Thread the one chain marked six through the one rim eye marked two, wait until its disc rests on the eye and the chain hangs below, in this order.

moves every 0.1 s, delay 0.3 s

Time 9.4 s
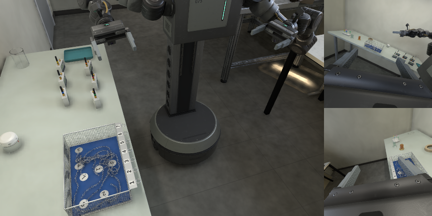C544 R463602418537529412407509464110e401571530 L601610457416507447446491584110e689650526

hold
R499501499
R497505495501501500500
R494512488504504500500e497506484
R490521479507506501500e495510473
R487529471509509501500e493516463
R484536465510511501500e494520454
R483541462511513502500e496525447
R483546462512514503500e499529444
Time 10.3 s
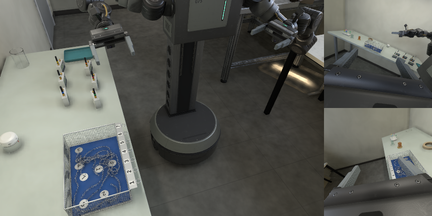C544 R460608412532535412405510470110e399575521 L601610457416507447446490584110e689650526

R485549463512515503500e504534438
R488550465512516504500
R491549469511515504500
R494546474510514505500
R498543480509512505500
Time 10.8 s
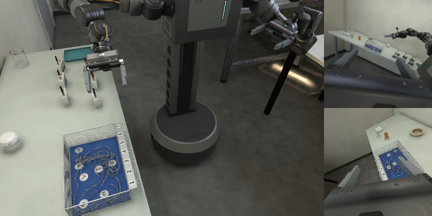C544 R453627396514550414401511490110e398585500 L601610457416507447446491584110e689650526

R501537485508510504500
R502531490507508504500
R502522493505506503500e517524475
R502514496503504502500
R501508499
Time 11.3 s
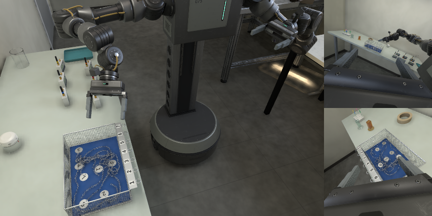C544 R451648384493564423401504512110e406603475 L601610457416507447446490584110e689650526

hold
hold
hold
hold
R501501499501497501460
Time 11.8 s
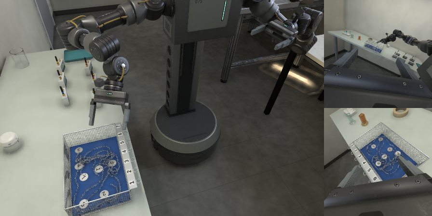C544 R451655382487567427402500518110e410610468 L601610457416507447446491584110e689650526

R501502497501493501460
R501503495502489501460
R502504495503485501500
R503505494503482501460
R503506493503480501460
R503506492503480501471
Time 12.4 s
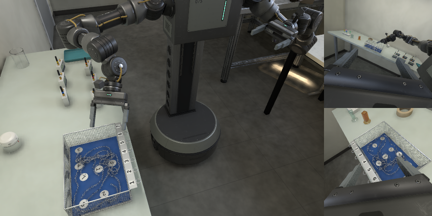C544 R452656381491568427401499511096e409609470 L601610457416507447446490584110e689650526

R503505493503479502500
R503505494503480502500
R503505494503480501500
R503506494504480501500
R502506494504480502500
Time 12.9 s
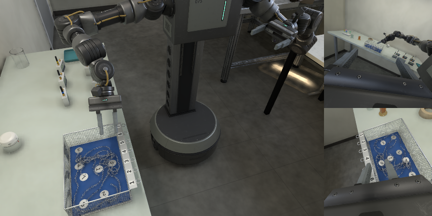C544 R453659378512572432402497478038e407607474 L601610457416507447446490584110e689650526

R502507494504480502500
R502507494504480502500
R502506495504480501500
R501506495503480501500
R501506495503480502500
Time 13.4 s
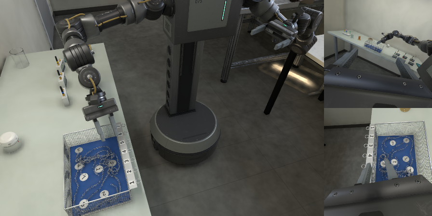C544 R454662375531577444415496447038e409609470 L601610457416507447446490584110e689650526

R502509494504481502500
R502519492504483502500
R500532491503486501500e526502471
R498539490501491501500
R496537491
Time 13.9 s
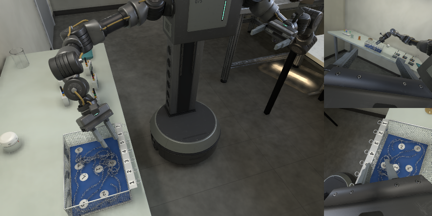C544 R455665372546580462438498422038e417612459 L601610457416507447446491584110e689650526

R497529494
R498520496
R500509498
hold
hold
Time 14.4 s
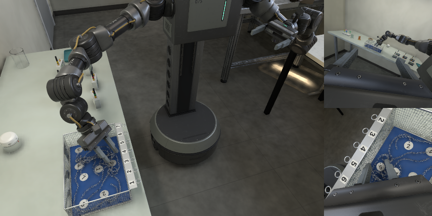C544 R454681368550582471449500414038e427615449 L601610457416507447446490584110e689650526

R499500500
hold
hold
hold
R499501497500500500462
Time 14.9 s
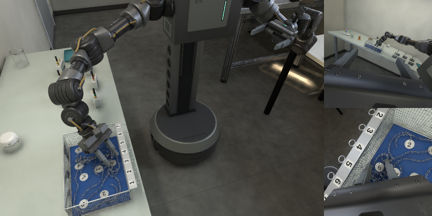C544 R454683368549582470449500414038e428616448 L601610457416507447446491584110e689650526

R497501493
R496502491
R497501491
R498501494
hold
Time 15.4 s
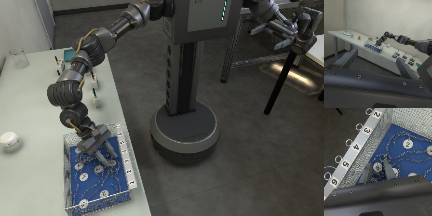C544 R453684365549582470449500414019e431616445 L601610457416507447446490584110e689650526

R499500500
hold
hold
hold
hold
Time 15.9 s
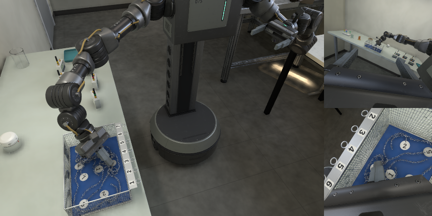C544 R452684364549582470449500414000e434615443 L601610457416507447446490584110e689650526

R500501500501501501500
R500503500
R500504500e499498500
R500505500e499499501
R500505500e499500501
R500506500
R500506500
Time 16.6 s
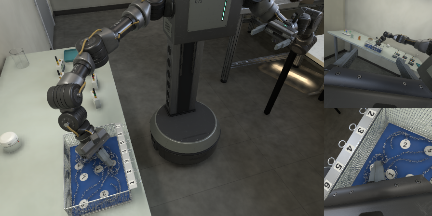C544 R452686364548583471448500415000e434615443 L601610457416507447446490584110e689650526

R500506500
R500500500
R500500500
hold
hold
